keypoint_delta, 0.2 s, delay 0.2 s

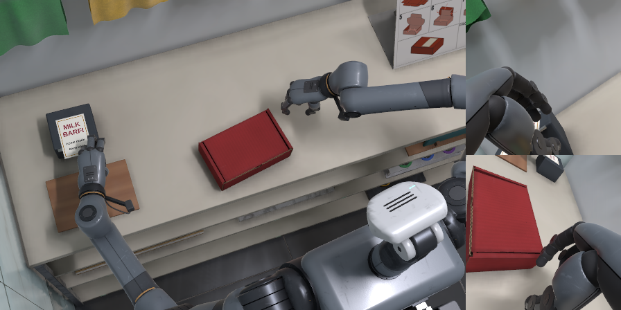R 284 1663 746, 0 100 -1, -99 0 15, 25, tips 17 18 124, 26 74 124, 6 44 75, -13 40 67. L -240 1688 621, -2 77 64, 16 63 -76, 33, tips 17 -21 123, 26 -70 125, 6 -71 124, -13 -40 66. Base. Camera 1779, 6 94 34, 100 -6 0

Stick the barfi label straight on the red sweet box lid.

R505500509504500501495500503t500499500i500500500m500500500r500500500 L439507478494474538492469519t500499500i500500500m500500500r500500500 B500500500
